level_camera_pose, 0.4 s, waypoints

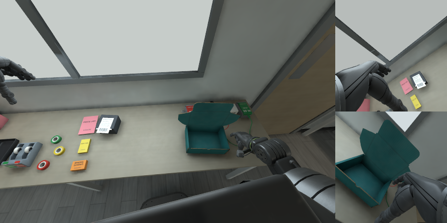R 321 569 242, 0 100 0, 0 0 100, 61, tips 13 -11 103, 13 89 103, 5 36 62, -8 34 55, -18 33 50. L -404 232 264, 0 100 0, 21 0 -98, 81, tips 13 10 103, 18 -89 104, 3 -90 105, -11 -90 102, -24 -88 86. Base. Head -12 52. Camera 772, 0 79 61, 100 0 0
R580642310500600500500500600061t500500500i500500500m500500500r500500500l500500500 L399558316500600500521500402081t500500500i500500500m500500500r500500500l500500500 B500500500 E500500

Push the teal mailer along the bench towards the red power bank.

done
